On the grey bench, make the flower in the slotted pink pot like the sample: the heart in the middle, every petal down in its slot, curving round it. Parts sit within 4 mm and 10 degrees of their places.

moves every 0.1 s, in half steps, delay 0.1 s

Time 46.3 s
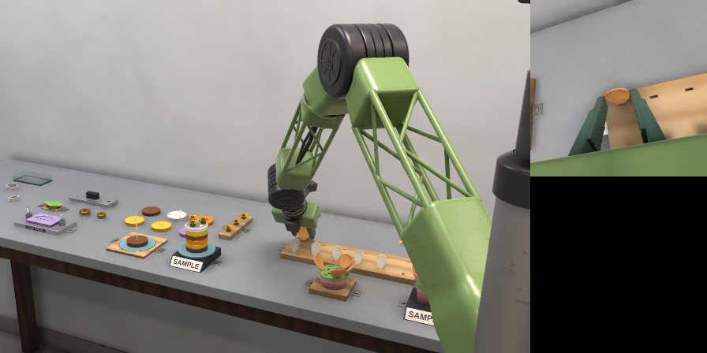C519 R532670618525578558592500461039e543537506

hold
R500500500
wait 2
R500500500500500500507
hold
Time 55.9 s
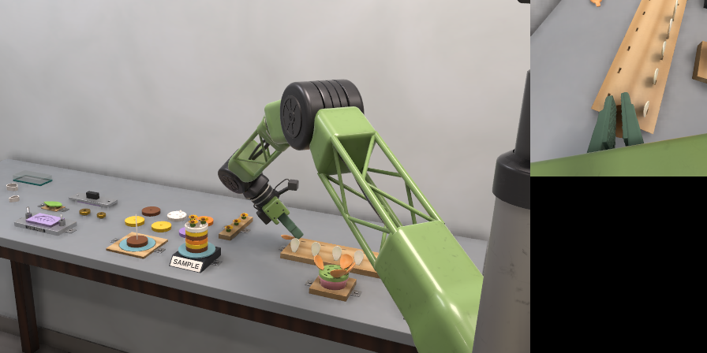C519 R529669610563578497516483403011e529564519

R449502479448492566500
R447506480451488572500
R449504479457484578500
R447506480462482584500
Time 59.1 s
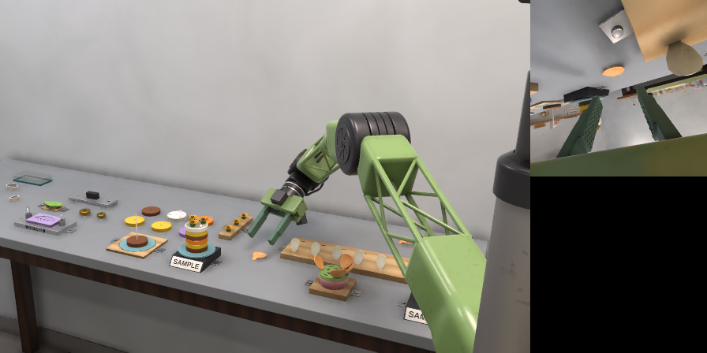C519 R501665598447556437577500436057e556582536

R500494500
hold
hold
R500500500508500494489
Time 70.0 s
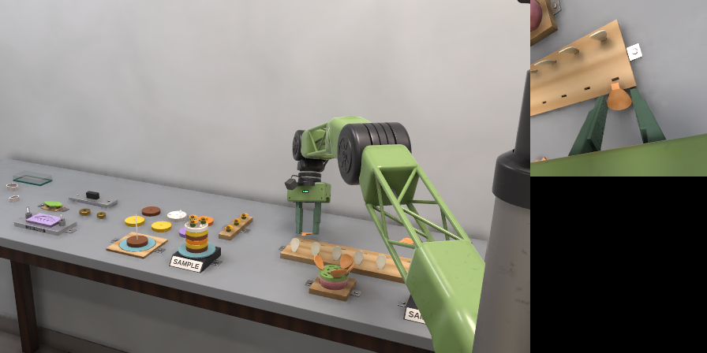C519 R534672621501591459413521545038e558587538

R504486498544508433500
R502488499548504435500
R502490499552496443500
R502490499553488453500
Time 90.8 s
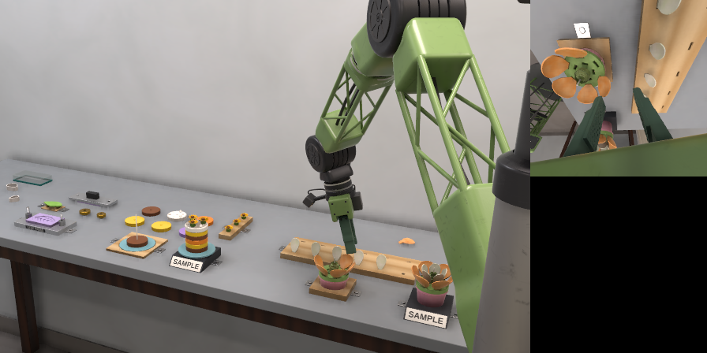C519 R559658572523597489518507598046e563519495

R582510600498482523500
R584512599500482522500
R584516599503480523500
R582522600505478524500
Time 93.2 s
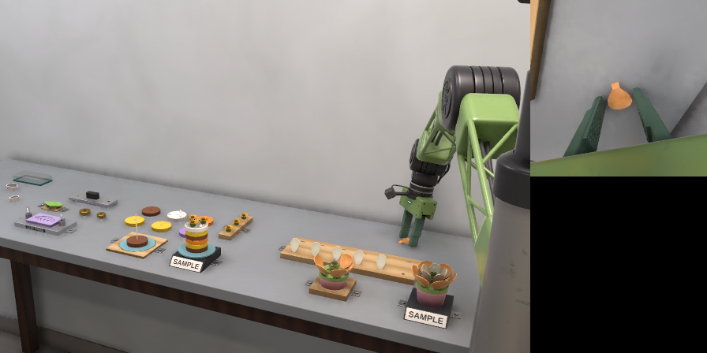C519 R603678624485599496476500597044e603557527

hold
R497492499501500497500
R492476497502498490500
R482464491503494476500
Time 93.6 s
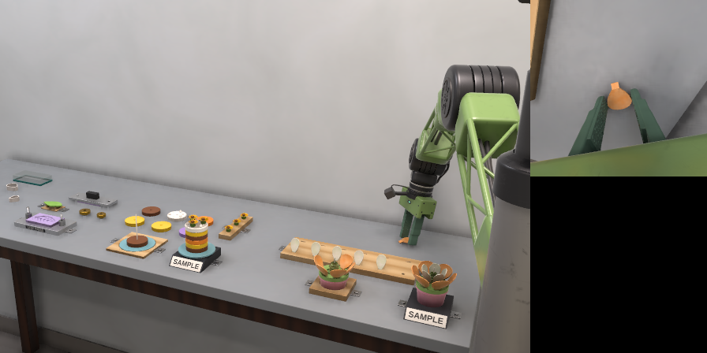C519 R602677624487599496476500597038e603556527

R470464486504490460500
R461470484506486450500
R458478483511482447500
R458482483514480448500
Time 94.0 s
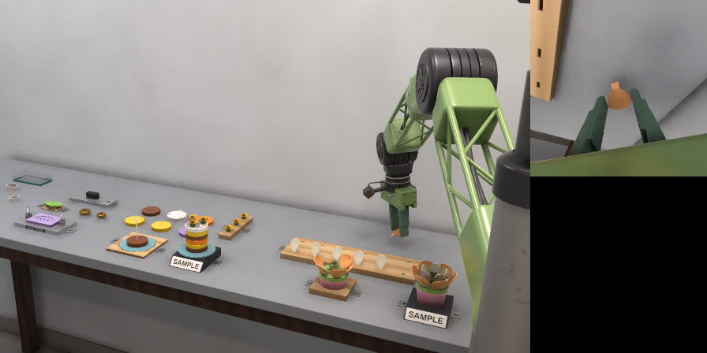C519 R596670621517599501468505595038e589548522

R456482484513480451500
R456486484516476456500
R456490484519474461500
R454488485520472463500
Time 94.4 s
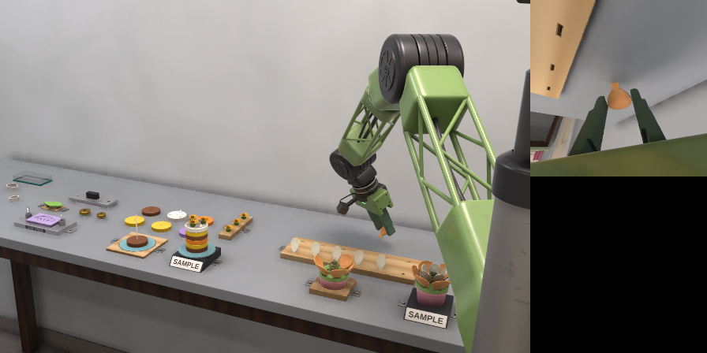C519 R586667617547586518455507589038e571542517

R453492486519468470500
R454494485520466477500
R456492484519466479500
R453496486517464485500
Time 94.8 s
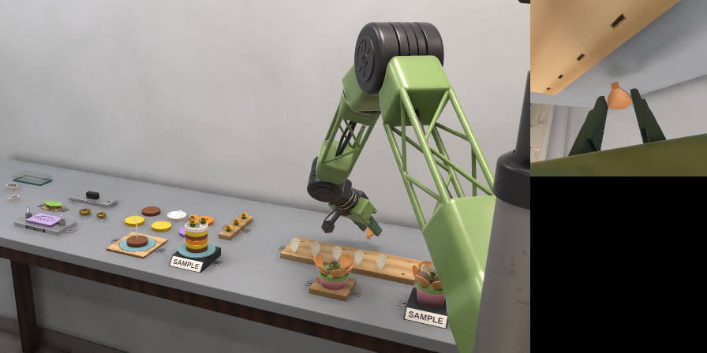C519 R576665614557571542436506577038e559537510

R453498486515462490500
R452500484513462495500
R451504487511462499500
R455506487508464503500
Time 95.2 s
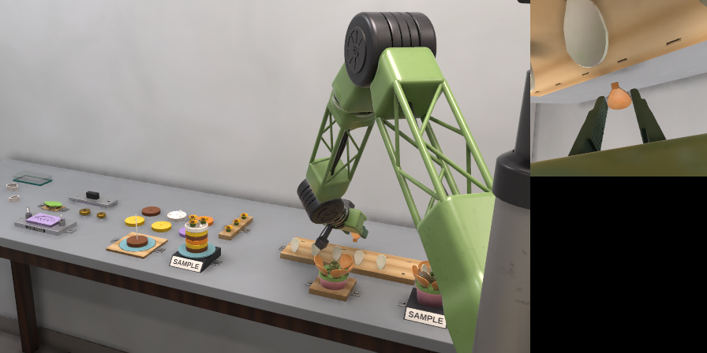C519 R565665611546561564417503556038e554532505

R465512489504472503500
R476514492501482502500
R487512496501490502500
hold
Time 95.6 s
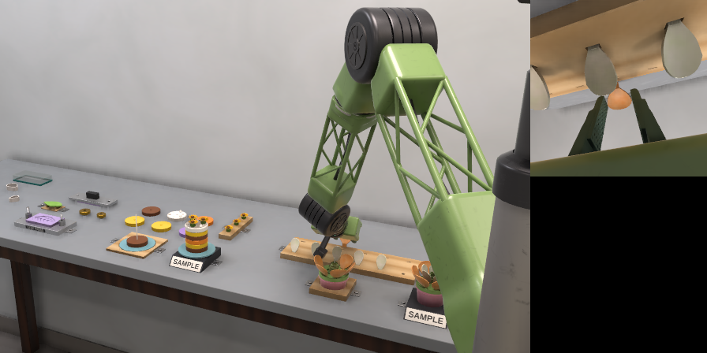C519 R558667608533560573408501540038e554530504

hold
hold
R501502502
R501504502
R501508502
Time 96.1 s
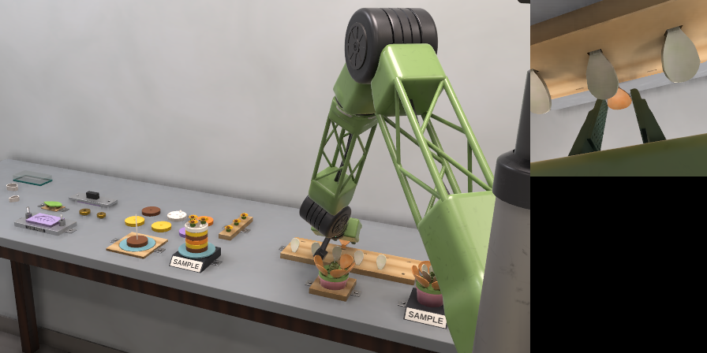C519 R558667608532560573408500540038e554531504

R500510500
R500510500
R500508500
R500508500
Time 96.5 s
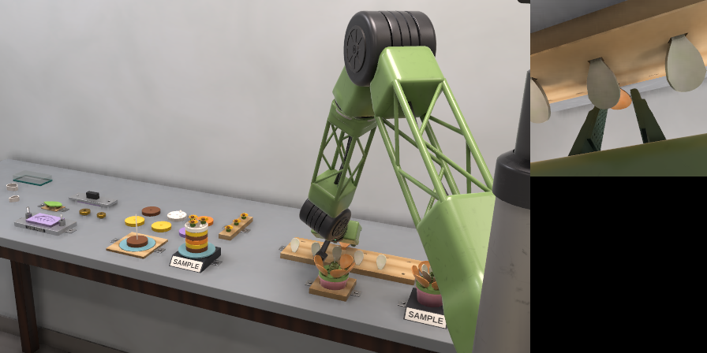C519 R558669608532560573408500540038e554532505

R500506500
hold
R500500500
hold
hold
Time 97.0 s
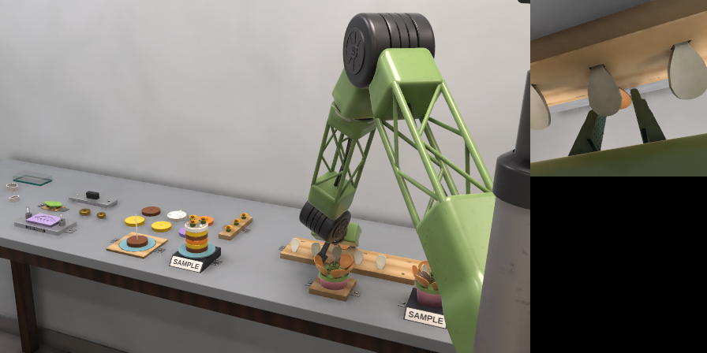C519 R558671608532560573408500540038e554533506

R500500500500500500507
hold
hold
hold
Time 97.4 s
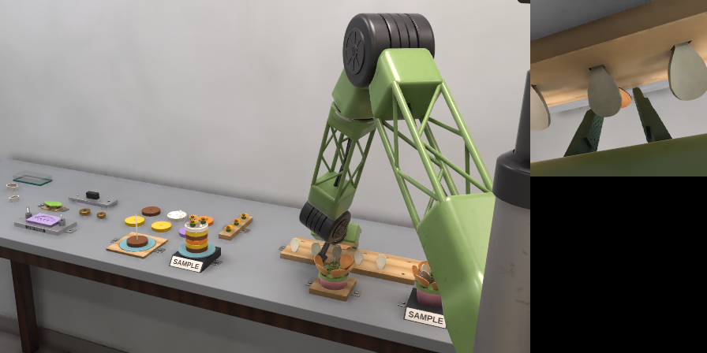C519 R558671609532560573408500540045e554533506

hold
R500498500
R500496500
R500492500
R500488500500500500469
R500482500502504499500
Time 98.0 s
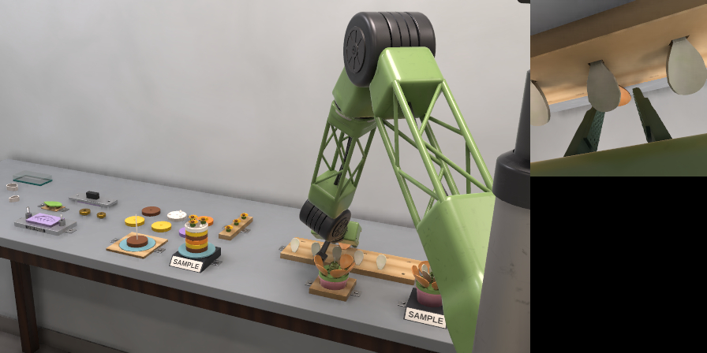C519 R558669609532560573408500540045e554532505

R501478502503512501500
R504484503504528503500
R505490502505542502500
R503498501504548504500
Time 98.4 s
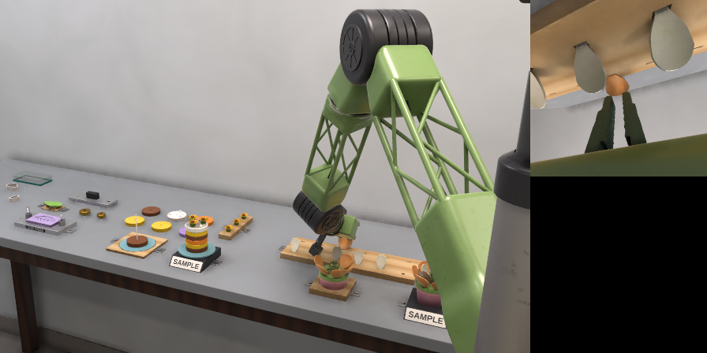C519 R559665609542559569415498553014e552531504

R504498498502552508500
R504498500500552509500
R502500499497552513500
R502502499495554516500
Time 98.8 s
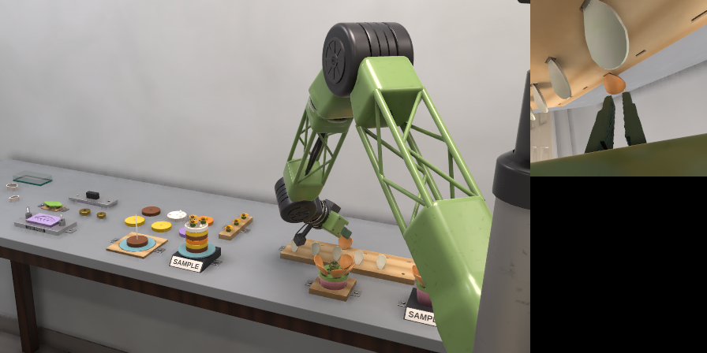C519 R560665609561561550441493581014e546537506

R502500499492554520500
R502504499490552525500
R501504497489550530500
R499502498486550534500
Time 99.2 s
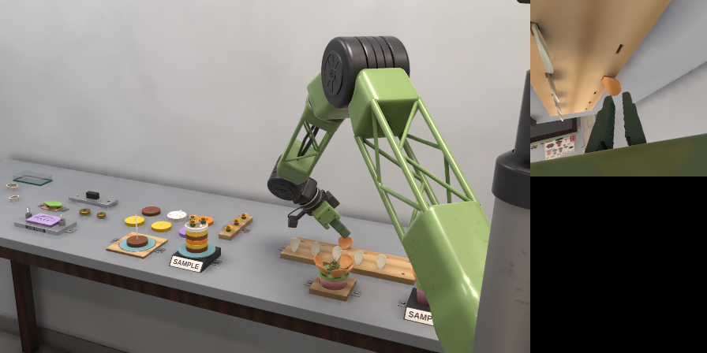C519 R560665609564574520479492597014e546543511

R499504498483548538500
R499506498481546543500
R497502499480546548500
R497502499477542552500
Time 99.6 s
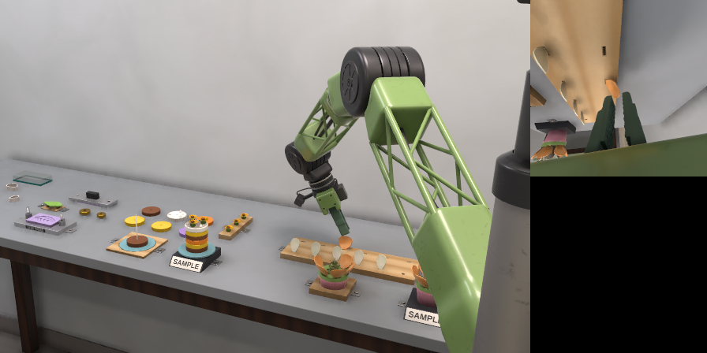C519 R559666608541591490516504599014e555548518

R497504499478538554500
R496502500481532550500
R498502501483524542500
R499506498487516531500
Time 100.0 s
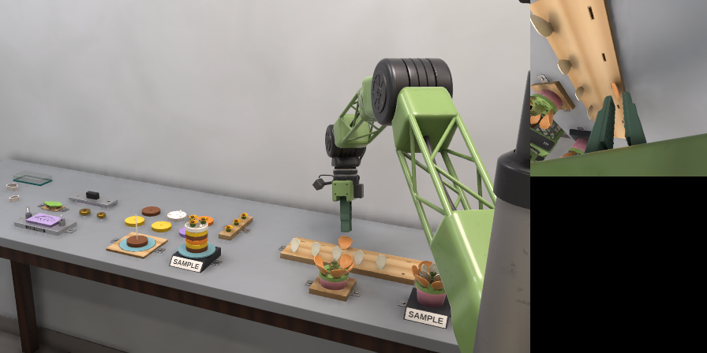C519 R558666608500595470535529589014e570553524

R499506498490510521500
R499502498496506511500
hold
hold
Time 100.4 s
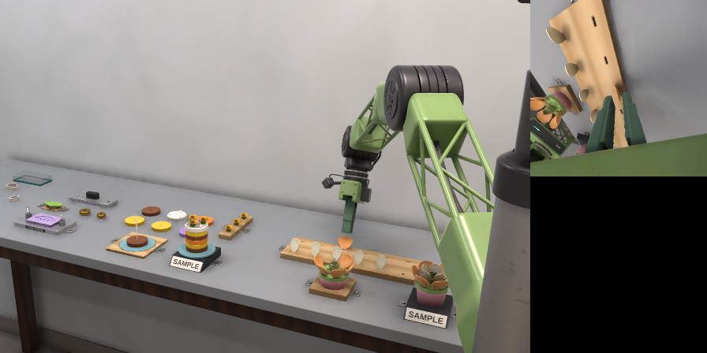C519 R558667608485593465536538585014e576557527

hold
hold
hold
R498508496499500503500
R499516494
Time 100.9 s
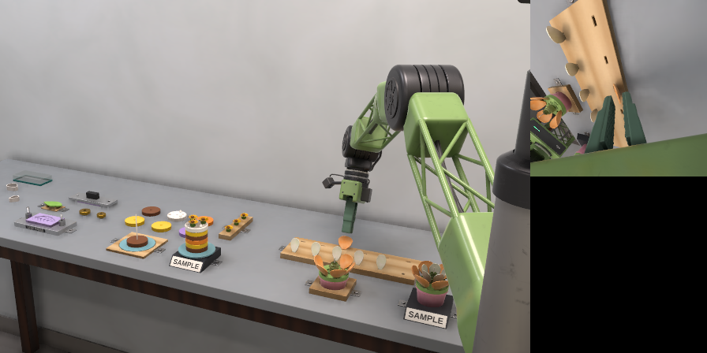C519 R558667608485593465537538585014e577557527

R498520492
R496518493
R497514495
R499510498500500500486
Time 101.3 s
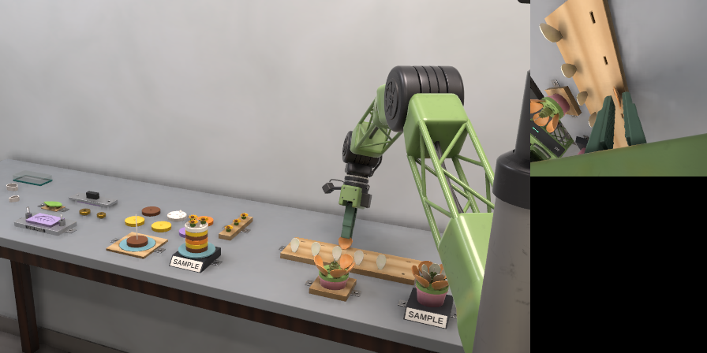C519 R558670607484592465536539585014e577557527

hold
hold
hold
R500500500
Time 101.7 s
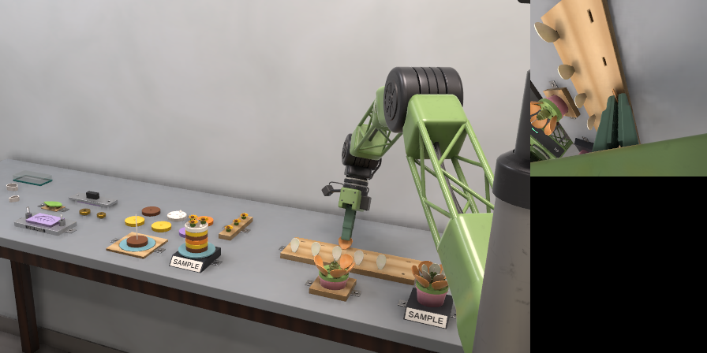C519 R557672606484592465536539585003e576558527

hold
R500496500
R499482498500498500500
R499464494501496502500
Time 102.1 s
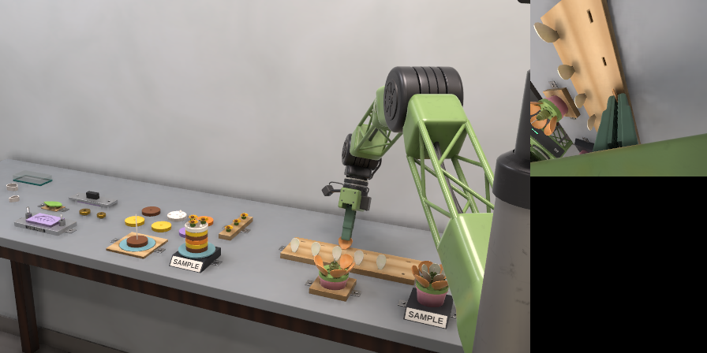C519 R557672606484592465536538585003e576557527

R490454471504490500500
R482454446506482499500
R469456417505470497500
R466468401505462497500
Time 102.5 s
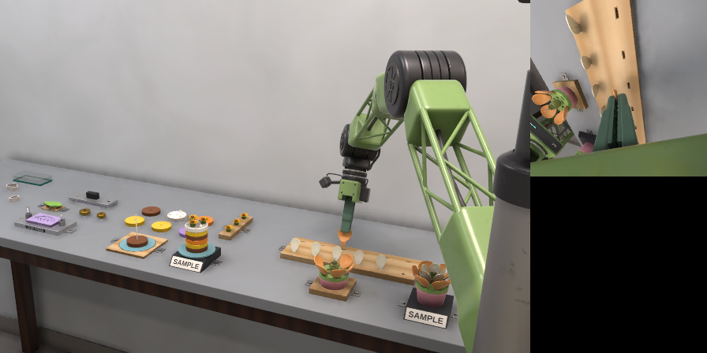C519 R555663600486593467529536589002e574547521

R464480397505462497500
R467488404505462497500
R473498420501466497500
R478504435499474498500
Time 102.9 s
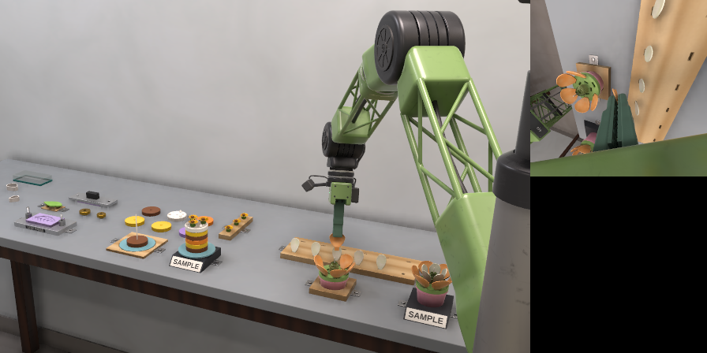C519 R548658579497595469503531595002e566530506

R485512456499482498500
R490514471499488498500
R494510488
R498504496
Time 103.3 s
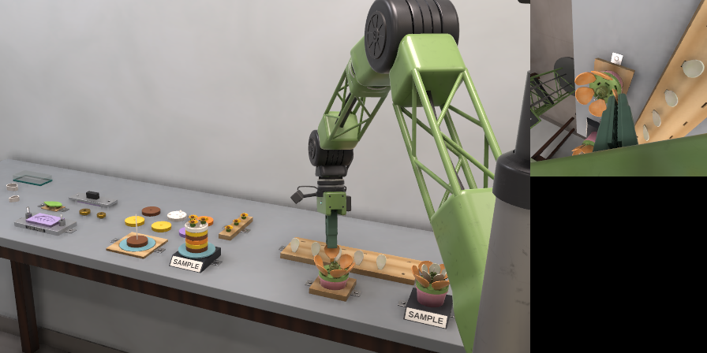C519 R544660568504595469489531594002e561526501

hold
hold
hold
R500504500
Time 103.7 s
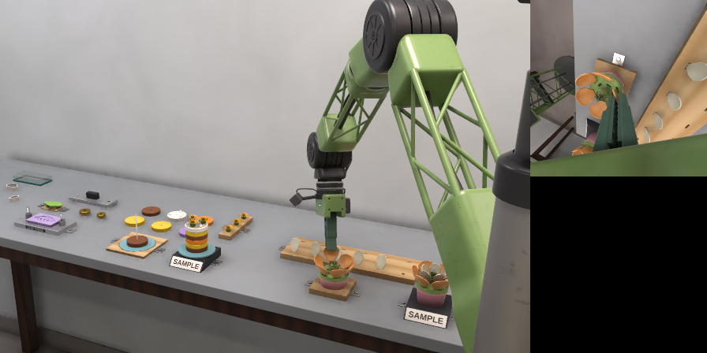C519 R544661568504595469489532594002e561526501

R500508500
R498508501
R498508501
R501510502
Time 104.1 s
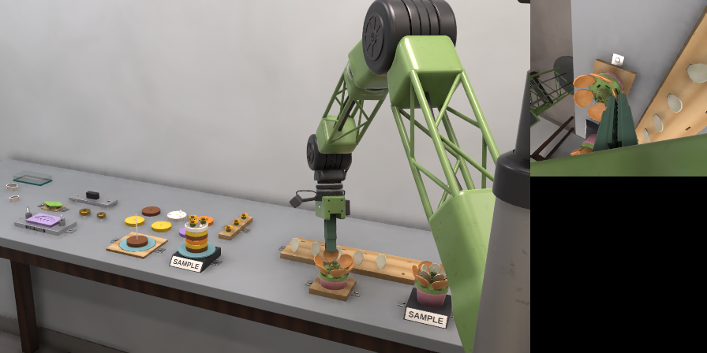C519 R544662568504595469489532594002e561526502

R501510502
R500508500
R500506500
hold
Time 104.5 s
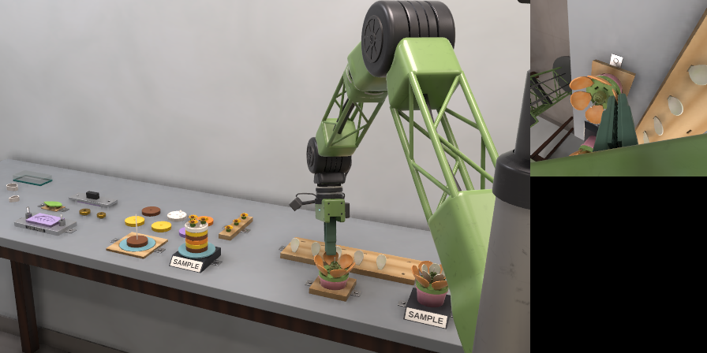C519 R544664568504595469489532594002e561527503

hold
hold
R500500500500500500510
R499500498500500500505
hold
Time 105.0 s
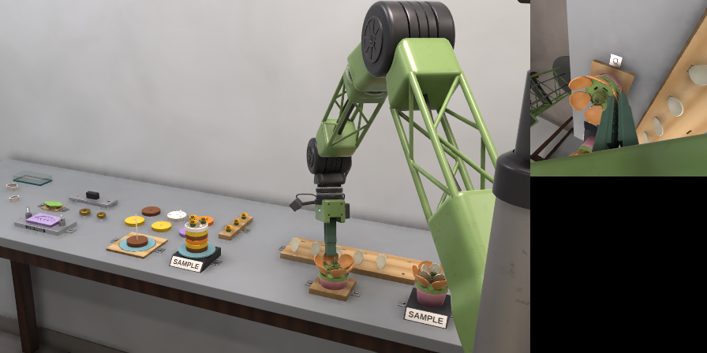C519 R544664568504595469489532594009e561528503

R500500500
hold
R500498500
R501494502
R500490504
R499484507500500500503
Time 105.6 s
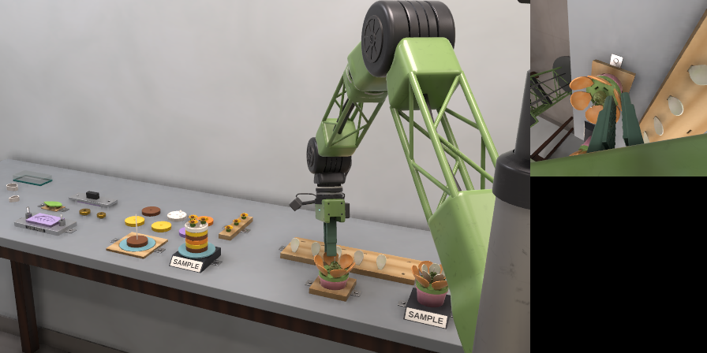C519 R544663568504595469489532594011e561527503

R499476512501502502500
R505476524504512500500
R513484543506526499500
R519498560509538500500
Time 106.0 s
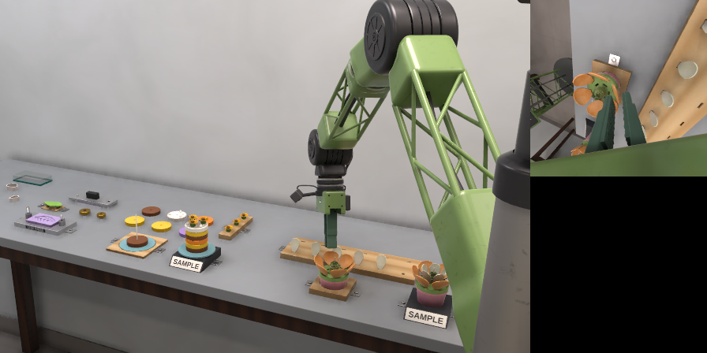C519 R544659571502595470493530595014e562526502

R523510567509548500500
R521516563507546501500
R518522554504540500500
R514526537502530499500
